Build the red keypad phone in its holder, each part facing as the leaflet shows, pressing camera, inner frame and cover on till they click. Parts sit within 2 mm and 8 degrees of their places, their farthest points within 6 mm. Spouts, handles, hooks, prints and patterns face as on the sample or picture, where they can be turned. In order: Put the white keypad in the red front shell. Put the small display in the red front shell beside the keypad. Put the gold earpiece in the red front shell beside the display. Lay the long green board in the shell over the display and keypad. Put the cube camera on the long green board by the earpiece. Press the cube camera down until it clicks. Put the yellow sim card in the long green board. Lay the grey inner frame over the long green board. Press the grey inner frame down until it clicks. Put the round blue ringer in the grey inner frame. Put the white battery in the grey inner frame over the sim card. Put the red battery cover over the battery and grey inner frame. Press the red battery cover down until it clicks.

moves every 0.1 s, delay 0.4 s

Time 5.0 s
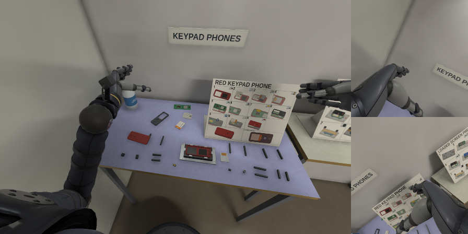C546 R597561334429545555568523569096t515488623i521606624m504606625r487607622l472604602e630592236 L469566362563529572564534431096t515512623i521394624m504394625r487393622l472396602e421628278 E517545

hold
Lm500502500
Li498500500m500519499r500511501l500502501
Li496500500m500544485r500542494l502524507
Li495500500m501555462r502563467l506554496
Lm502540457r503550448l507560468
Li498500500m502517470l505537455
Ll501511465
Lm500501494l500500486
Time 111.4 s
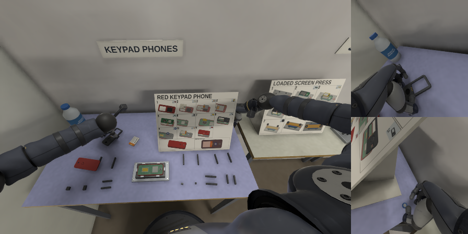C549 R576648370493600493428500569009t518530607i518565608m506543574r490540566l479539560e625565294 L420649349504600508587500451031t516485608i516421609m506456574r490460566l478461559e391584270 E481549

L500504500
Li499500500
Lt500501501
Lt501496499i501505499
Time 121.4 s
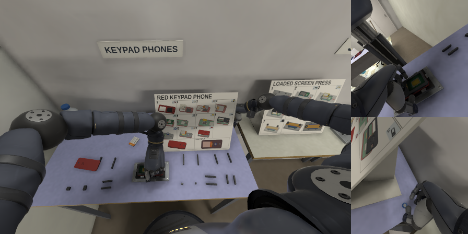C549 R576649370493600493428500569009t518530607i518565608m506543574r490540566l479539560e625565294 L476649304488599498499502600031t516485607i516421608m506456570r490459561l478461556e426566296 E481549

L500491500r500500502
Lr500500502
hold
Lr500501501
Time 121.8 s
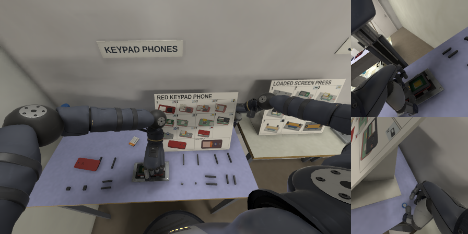C549 R576649370493600493428500569009t518530607i518565608m506543574r490540566l479539560e625565294 L476644304488599498500502600031t516485608i516421608m506456573r490459563l479461558e425563296 E481549

Lr500501501
hold
Lt501497499i501504499
L501502499500500498500t501489498i501511499
L503504499501500495500t500498500i500502500
L503505499501500494500t500498500i500502500
L503505499501500494500t500499500i500504500
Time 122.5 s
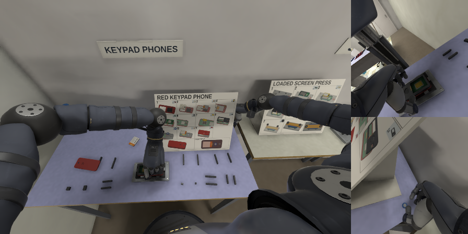C549 R576649370493600493428500569009t518530607i518565608m506543574r490540566l479539560e625565294 L476643304488599498499502600031t516485608i516421608m506456574r490460566l479461560e425561296 E481549

L502505499501500496500
L501505499500500497500t501497500
L501505500500500497500t500499499i500502499
L501505500t501495498i501505498m500500498r500500498l500499498
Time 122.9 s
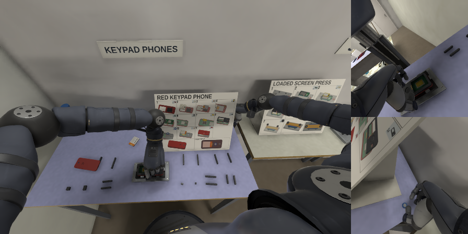C549 R576649370493600493428500569009t518530607i518565608m506543574r490540566l479539560e625565294 L477644303493600499500501600024t516480607i516426608m506456574r490460566l479461560e423563295 E481549

L501505500501500499500t500500499i500501500m500501500r500499500l500499500
L501507500t500497499i500503499m500500499r500500499l500500499
L500508500t500499500i500497501m500500501r500500501l500500501
L500510500i499496502
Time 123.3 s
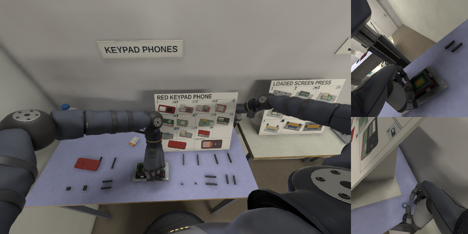C549 R576649370493600493428500569009t518530607i518565608m506543574r490540566l479539560e625565294 L478647303499600499500501600017t517477607i517432608m506456574r490460566l479461560e421565295 E481549

L500512500t500501502
L499514499i499496504
L500515499i499496505l501500500
L500517499t500500502i499498503
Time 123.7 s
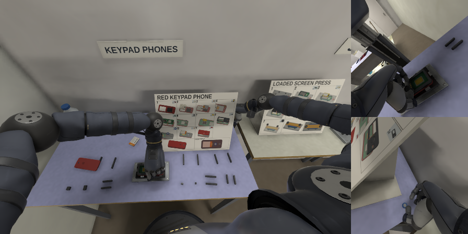C549 R576649371493600494428500569009t518530607i518565608m506543574r490540566l479539560e625565294 L479648304500600500500500600013t517474604i518435605m506457573r490460565l478461559e421566295 E481549

Lt500498502i499501502m500500498r500500498l501500498
Lt500496501i500503501m500500497r500500497
Lt500495501i500505501m500500497r500500497l500500497
Li500504502m500500497r500500497
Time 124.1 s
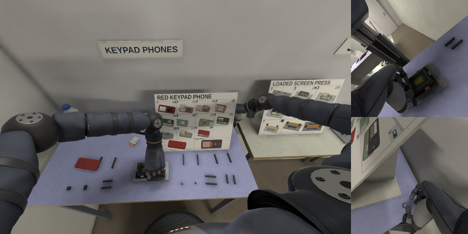C549 R576649371493600494428499569009t518530607i518565608m506543574r490540566l479539560e625565295 L479649304500600500499500600013t517473604i518434604m506457574r490460566l478461559e422567295 E481549

Lt501498503i500502503m500500497r500500497l501500498
Lt501500504m500500497r500500497l501499498
Lt501502504i499500504m500500497r500500497l501499498
Lt501504504i499499505m500500497l500500498
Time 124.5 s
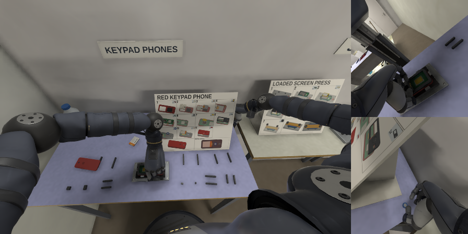C549 R576649371493600494428499569009t518530607i518565608m506543574r490540566l479539560e625565295 L479649304500600500500500600009t517470602i518435602m506456571r490460563l479461557e422567295 E481549

L498512502t501505504i499498505r500499499e503503501
L499506502t501507505i499496505m500500502r500500502l500501501e500499500
L499500502t500508505i498494505m500500506r500500504l501502503e499497500
L499494502t500509504i498493504m500501507r500501504l500501505
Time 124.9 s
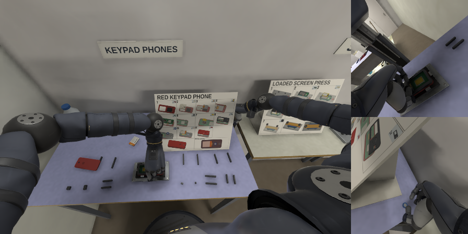C549 R576649371493600494428499569009t518530607i518565608m506543574r490540566l479539560e625565295 L479649304500600500500500600005t517467601i519436602m506456567r490460560l479460554e422567295 E481549

R499500500 L499490500t500508502i499493503m500500506l500499504
L499485499t500504501r500500502l500499503
L500487499t500501500i500499500r500500502
L500493500
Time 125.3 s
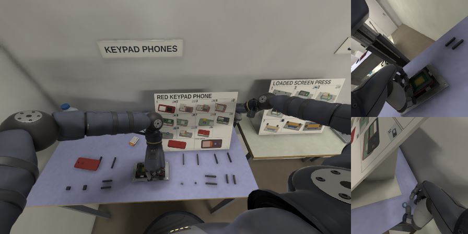C549 R576648370493600494428500569009t518530607i518565608m506543574r490540566l479539560e625565294 L479648303500600500500500600010t517471604i518435605m506457569r491460561l479461555e422565295 E481549

Lr499500502
hold
hold
R500505499
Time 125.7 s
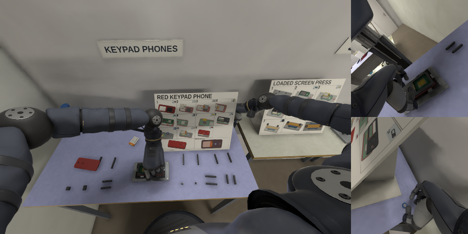C549 R576648370493600494428500569009t518530607i518565608m506543574r490540566l479539560e625565294 L479643303500600500500500600020t517478607i517428608m506457574r491460564l479461559e420563295 E481549

R500511500
R500516500
R500516500
R499512500
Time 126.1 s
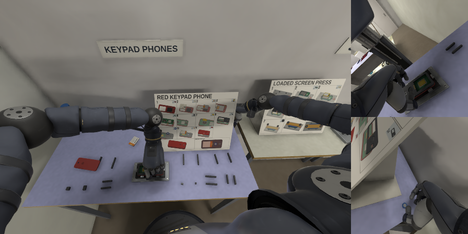C549 R576648370493600493428500569009t518530607i518565608m506543574r490540566l479539560e625565294 L478642303500600500500500600020t517477606i517429607m506457574r490460566l479461560e420562294 E481549

R500507500
R500504500
hold
hold
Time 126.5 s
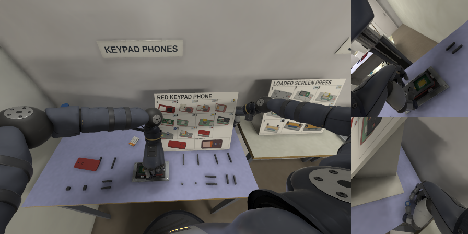C549 R576654370493600493428500569009t518530607i518565608m506543574r490540566l479539560e624567295 L478642303500600500500500600020t517477606i517429607m506457574r490460566l479461560e420562294 E481549

Rt500504500i500496500
hold
Rt500504500i501495500
hold
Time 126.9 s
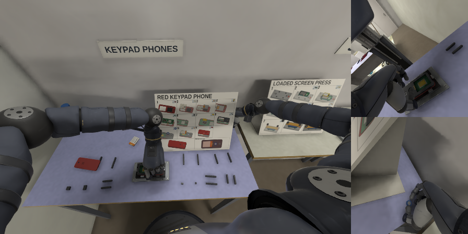C549 R576656371493600494428499569009t518530606i518564607m506543574r490540566l479539560e624568296 L479642303500600500500500600020t517477606i517429607m506457574r490460566l479461560e420562295 E481549

Rt500499500i500500501
Rt500500499i500499499m500500499r500501499l500501499
Rt500502499i500497499m500500497r500500497l500500497
Ri500498499
Rt500503500i500497500m500500497r500500497l501500497
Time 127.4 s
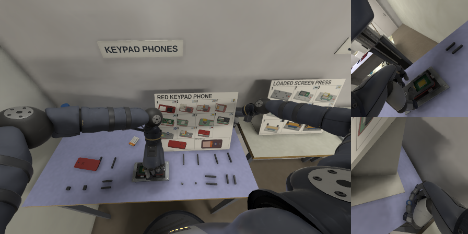C549 R576656371493600494428499569004t518533606i518560607m506543574r490540566l479539560e624568296 L479642303500600500500500600020t517477606i517429607m506457574r490460566l479461560e420562295 E481549

R501502499m500500497r500500497l501501497
Rm500500497
Rm500500497r499500497l500500498 L500500501t500501500
R500500499 L497497505502499501500
R500497499m500500497r500501498l500501498 L492492511505498502500
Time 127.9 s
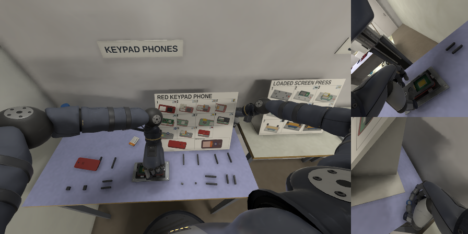C549 R575656371493600494428499569004t518533605i518560607m506543571r491540563l479539557e624568296 L479642303500600500500500600020t517477606i517429607m506457574r490460566l479461560e420562295 E481549

R500493500t500504499i501496499m500501498 L483488522510496503500e489481497
R501489501t500503499m500501498l500501499 L474487532514493504500e486477496
R502480502503500500500t500502499i500498499m500501500r499501500 L469489539513485503500e482482492
R503471505506499499500m500500502l500500501 L468493541510478501500e480491490
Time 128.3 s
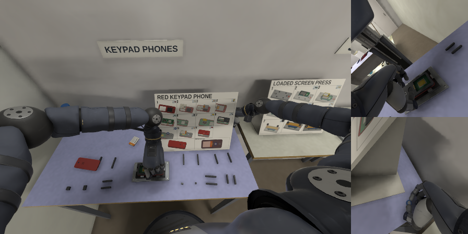C549 R576655371493600494428499569004t518533606i518560608m506543567r490540560l479539554e624568296 L478642304499600501499499600020t517478606i517429607m506457574r490460566l479461560e420562295 E481549

R504462508510498499500r500501501l500500502 L472498536502472497500
R505454510513497499500 L478502529495469494500
R505446511515496499500 L482505525492468494500
R502442509516496499500 L484506523491467495500e497516497
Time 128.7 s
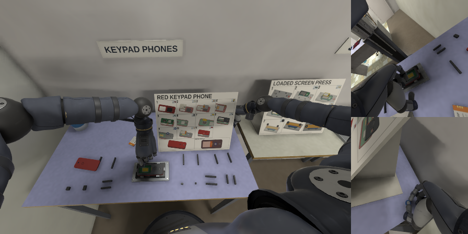C549 R576651371493600495428498569004t518533606i518559608m506544565r490541559l479541552e625566294 L468637318493598518487481597020t517478606i517429607m506457574r490460566l479461560e414554292 E481549

R498441507516496498500 L485507522491467496500e501515500
R494440505516496497500 L485509521492469497500e502515500
R487441502515495497500 L487516517493475499500
R481443498514495496500 L491522512495482500500
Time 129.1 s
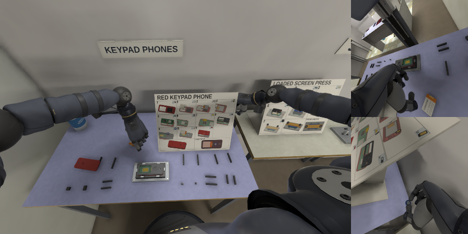C549 R578631376495599513425487565003t518533606i518559608m506544567r490542560l478541554e629559287 L457637331492599510444487582021t517478606i517429607m506457574r490460566l479461560e408559289 E481549

R474447492513495495500 L496520507497490500500
R467451487511496495500 L499514503
R458460482507496496500 L500507500
R451470477503496496500
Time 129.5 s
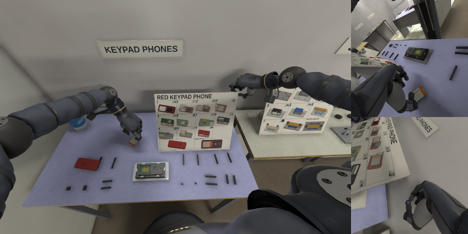C549 R576604379497593536420476555003t518533606i518559608m506544567r490542560l478541554e632553280 L451642340495600494413499550021t517478606i517429607m506457574r490460566l479461560e410566290 E481549

R447483473499497496500
R446494470496499497500
R447504469493499498500e483512537
R449512468491500498500e479511540
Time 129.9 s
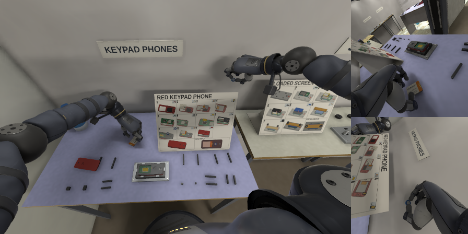C549 R561583374501586551415474546003t518533606i518559608m506544567r490542560l478541554e632551279 L450648341496599491409500542021t517478606i517429607m506457574r490460566l479461560e413572290 E481549

R451519468489500499500t501503499i501497499
R453524468488501500500
R455529468488502500500t501504498i501496498m500500499r500500499l500500499
R458532468487503501500
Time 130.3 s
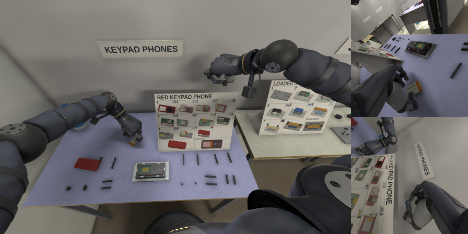C549 R539580361504588547412481544003t518533606i518559608m506544567r490542560l478541554e627557292 L450649341496600491409500542021t517478606i517429607m506457574r490460566l479461560e413572290 E481549

R461535469487503501500
R463537469487503502500m500500499r499500499
R464539469488504502500t500503499
R466541469488505502500i500497499m500500501r500500501
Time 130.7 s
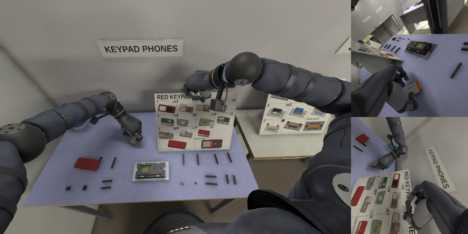C549 R518590347506595531413489548003t518533606i519559608m506544567r490542560l478541554e614562309 L450648341496600491409500542021t517478606i517429607m506457574r490460566l479461560e412571290 E481549

R469542469489506503500l501500501
R472543468490507503500m500500502
R475544467492508503500 L500500500
R478543467493509504500e476535493
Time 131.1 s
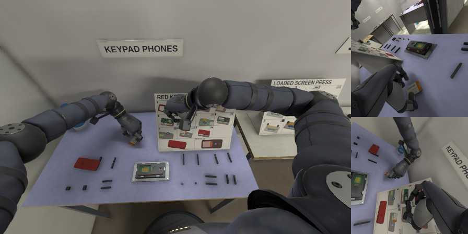C549 R501606333505599512416497554003t518533606i519559608m506544565r490542558l478541553e599573320 L450648341496600491409500542021t517478606i517429607m506457574r490460566l479461560e412571290 E481549

R482539470496509504500e481533489
R487534473498509504500e485531486
R492528477500507504500
R495523484501505503500
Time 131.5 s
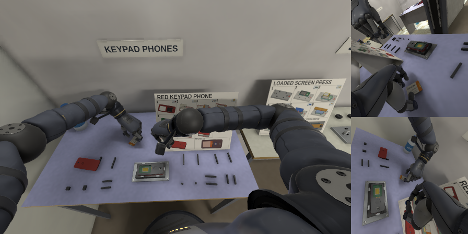C549 R489625318501600497422503563003t518533607i518559608m507544567r490542560l479541554e586588322 L450648341496600491409500542021t517478606i517429607m506457574r490460566l479461560e413571290 E481549

R497516491501503501500
R499511497500502500500
hold
hold
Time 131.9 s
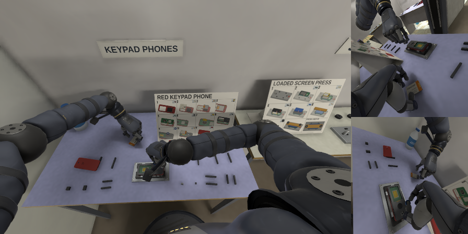C549 R482640306494600493431501572003t518533607i518559608m507544567r490542560l479541554e579602316 L450648341496600491409500542021t517478606i517429607m506457574r490460566l479461560e413572290 E481549

R501500500
hold
hold
R500501500502500500500
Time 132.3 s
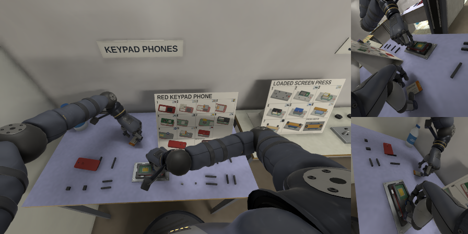C549 R481645304493600493433500574003t518533607i518559608m507544567r490542560l479541554e579606314 L450648341496600491409500542021t517478606i517429607m506457574r490460566l479461560e413572290 E481549

R501503501504500500500
R501503500504500500500
R501502500503500500500
R500501500
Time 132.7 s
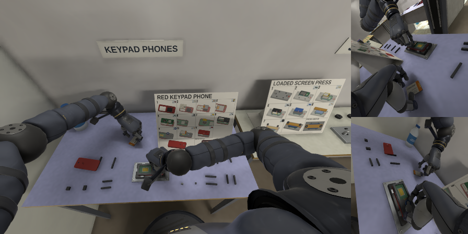C549 R482646304493600493433500574003t518533607i518559608m507544567r490542560l479541554e579606313 L450648341496600491409500542021t517478606i517429607m506457574r490460566l479461560e413571290 E481549

hold
hold
hold
hold
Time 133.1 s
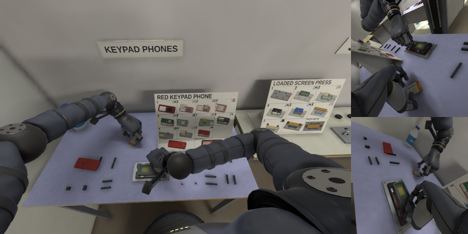C549 R482647304493600499433496574003t518533607i518559608m507544567r490542560l479541554e579607313 L450648341496600491409500542021t517478606i517429607m506457574r490460566l479461560e413571290 E481549

R500501500
R500502500501500500500t500502499
R500502500t500501500i500499500
Rt500499500i500501500
Rt500497500i500502500
Rt500495502i499504500
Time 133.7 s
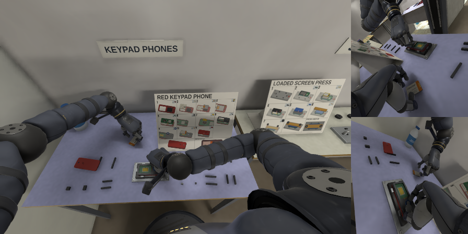C549 R482647304493600499433496574003t518533607i518559608m507544567r490542560l479541554e579607313 L450648341496600491409500542021t517478606i517429607m506457574r490460566l479461560e413571290 E481549

Rt500496501i499504500
Rt500497500
Rt500497500i500501500
R500500500
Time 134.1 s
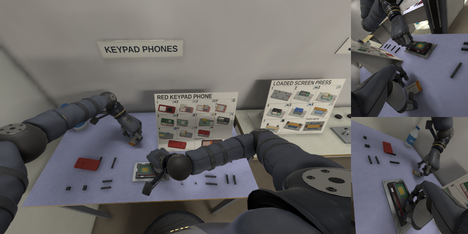C549 R482647304493600500433496574005t518532606i518560608m507544568r490542560l479541554e579607312 L450648341496600491409500542021t517478606i517429607m506457574r490460566l479461560e413571290 E481549

R500495500
R500490500
R500486500t500501500i500501500m500500502r500500502l500500502
R500486500m500499504
R500491500m500500505r500500503
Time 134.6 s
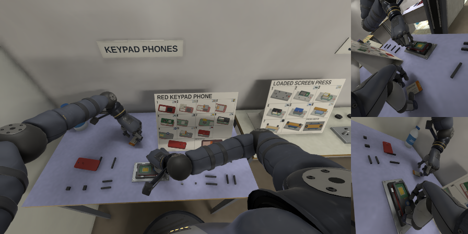C549 R482647304493600500433496574010t518529606i518564608m507544568r490542560l479541554e579607312 L450648341496600491409500542021t517478606i517429607m506457574r490460566l479461560e413572290 E481549

Rt499501500m500500504l500500502
Ri500500499r500500502
Rr500500502l500500502
Rm500500501
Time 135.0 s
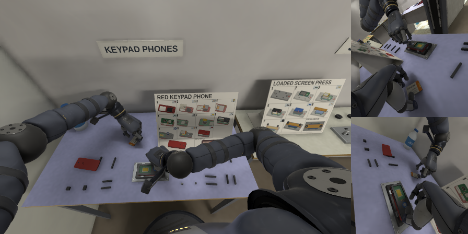C549 R482642304493600500433496574010t518529607i518565608m506544570r490542561l479541556e578606314 L450648341496600491409500542021t517478606i517429607m506457574r490460566l479461560e413571290 E481549

Rr500499501l500499501
L500501500
Rr500499501 L500505500
Rl501499501 L500511500
L500515500
L499515500
